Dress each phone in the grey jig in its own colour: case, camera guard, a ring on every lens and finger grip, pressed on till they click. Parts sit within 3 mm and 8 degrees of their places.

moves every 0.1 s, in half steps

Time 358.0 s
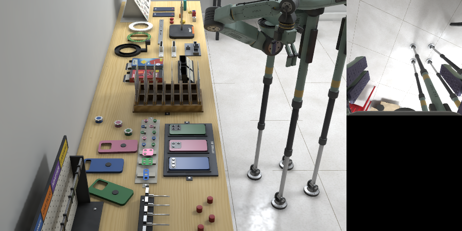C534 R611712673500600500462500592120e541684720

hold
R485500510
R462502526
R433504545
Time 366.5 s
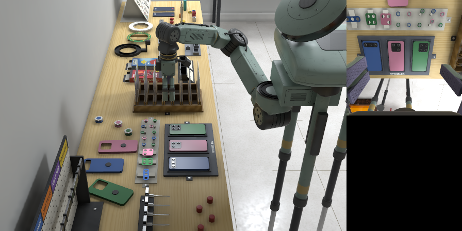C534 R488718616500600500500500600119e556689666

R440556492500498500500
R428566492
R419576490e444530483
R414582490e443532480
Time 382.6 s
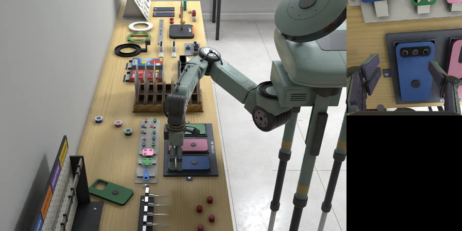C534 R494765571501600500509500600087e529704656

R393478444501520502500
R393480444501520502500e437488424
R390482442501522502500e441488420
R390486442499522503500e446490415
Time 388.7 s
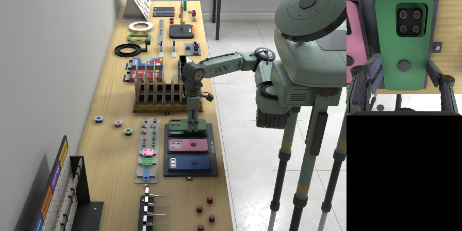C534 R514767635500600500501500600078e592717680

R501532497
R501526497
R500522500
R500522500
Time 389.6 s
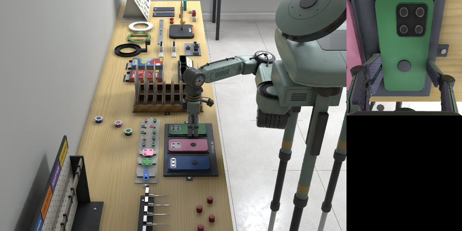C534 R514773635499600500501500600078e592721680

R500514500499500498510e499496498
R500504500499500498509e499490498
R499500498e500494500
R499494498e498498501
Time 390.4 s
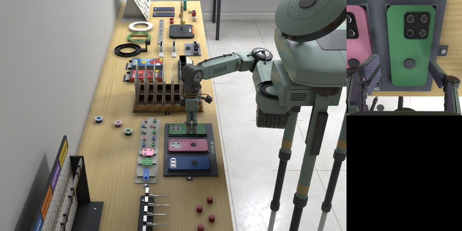C534 R512767631500600500501500600087e589717680

R441474411e386464488
R434476397e368460475
R430482390e363464464
R429488390e366474453
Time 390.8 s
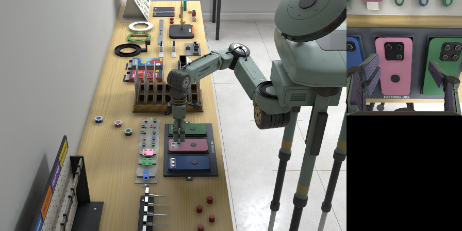C534 R497763609500600500500500600087e563709676

R428494389500498500500e368480444
R429500388e375486436
R429504388e385490428
R429508386e392494420
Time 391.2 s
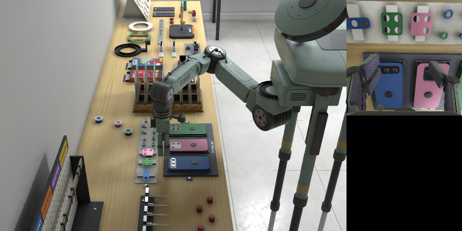C534 R482762586501600501499499600087e536705662

R430510392499498503500e404500417
R433512399e414506416
R443510415e433506426
R458510436e453506443
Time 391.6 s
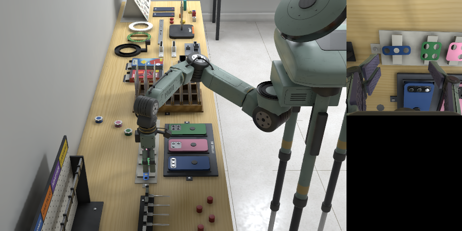C534 R470764566501600501498499600087e517706644

R477506467e478500471
Re495502494
R498500501
hold
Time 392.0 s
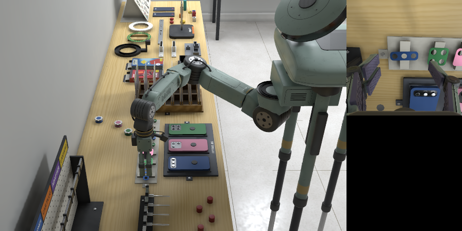C534 R468765563500600500498500600087e514706640

R500502500498500501480
R498514501498498501500
R498528501
R498534501500498500500
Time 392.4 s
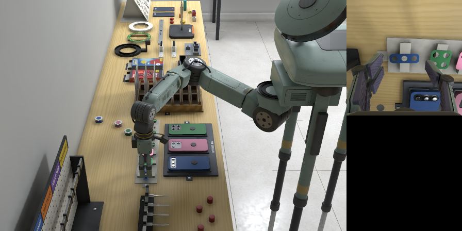C534 R467769563500600500498500600072e514708641

R498534501
R498528501
R500522500
hold
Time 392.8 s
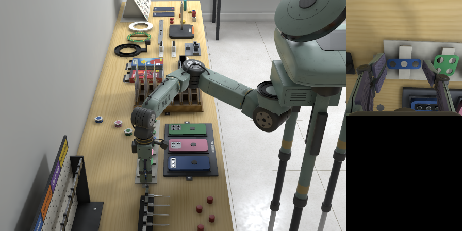C534 R467774563500600500497500600067e513711641

R500504500
hold
hold
R500500500500500500492
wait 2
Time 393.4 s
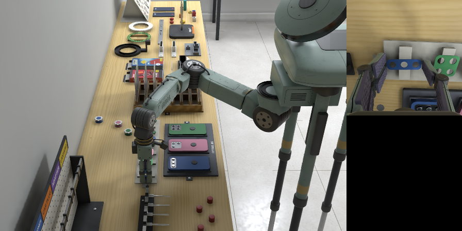C534 R467774563500600500497500600063e513711641

hold
R500488500e500488496
R500468500500500500495e502478495
R516454510e514472511
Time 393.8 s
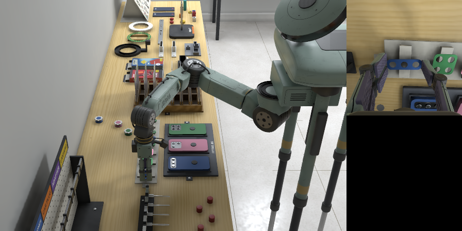C534 R467771563500600500497500600062e514709641

R548456527e533474535
R580470547500502500500e551482557
R599486557501504497500e568486573
R595498555501504497500
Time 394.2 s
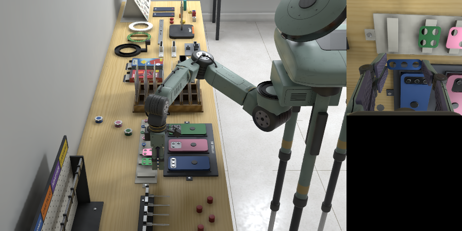C534 R481765571499600500498500600062e524705652

R582506546501504497500
R551508530
R522506513
hold
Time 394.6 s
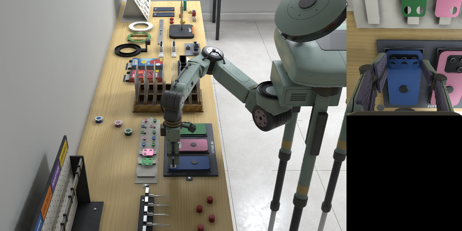C534 R493765578500600500500500600062e533705660

hold
hold
R502518499
R502532499
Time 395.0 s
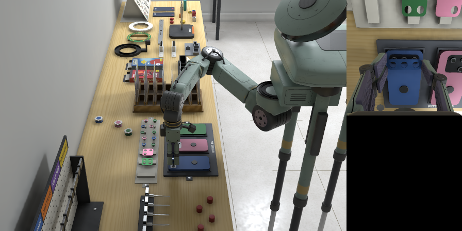C534 R493767578500600500500500600062e532706659

R502530499
R500518500
R501510502
R500506500
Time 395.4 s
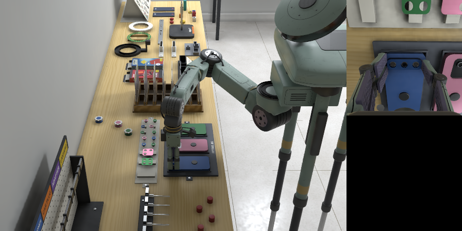C534 R493771578500600500500500600062e532708660

R500504500500502500500
hold
hold
R500504500500500500510
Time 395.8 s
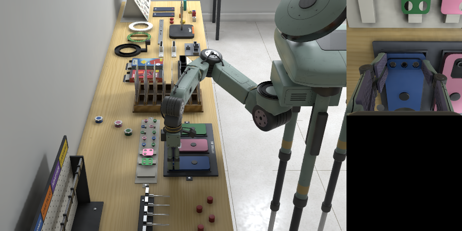C534 R493771578500600500501500600062e532708660

R500502500500500500505
hold
R500498500
R500484500e504484500
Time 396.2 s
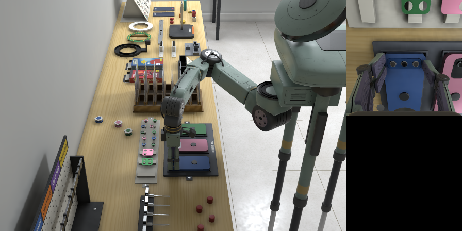C534 R493771578500600500501500600067e532708660

R496470500
R467464506
R436468510
R407480516
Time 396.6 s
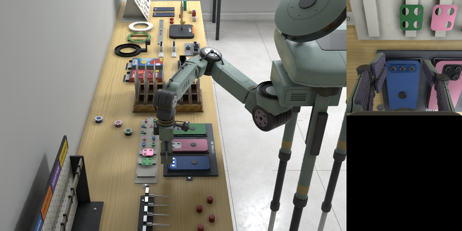C534 R485764579500600500501500600067e531706658

R396492517e469504473
R409502515e471502474
R436506510
R465506506
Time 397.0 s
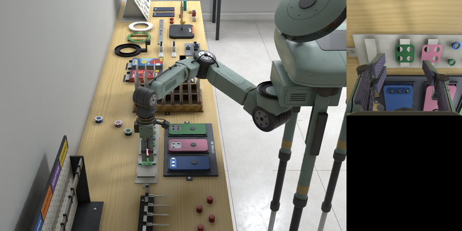C534 R468764582501600500501500600067e525707653

R487504502
hold
R500500500
R500502500500500500480
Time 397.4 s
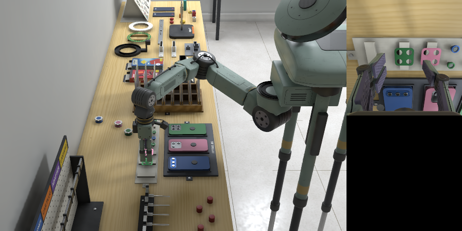C534 R467765582500600500501500600067e524707653

R500514500
R500526500
R500534500
R500532500501500502500
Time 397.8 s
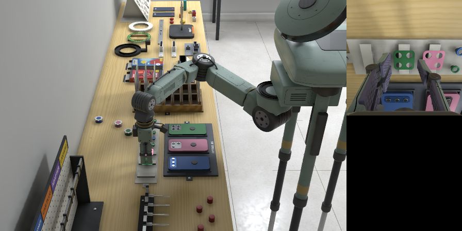C534 R467770582500600500501500600047e524710653

R500528500
R502520499
R500510500
hold
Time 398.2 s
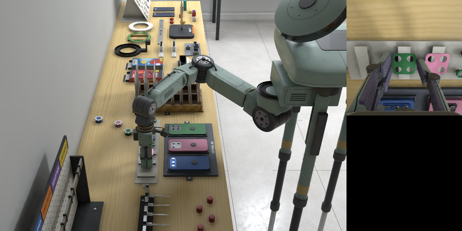C534 R467774582500600500501500600047e523712653

R500500500
hold
R500500500500500500492
hold
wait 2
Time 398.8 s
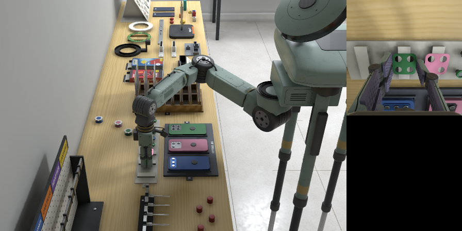C534 R467774582500600500501500600042e523712653

hold
R500500500500500500495
R500496500
R500480500e501486497
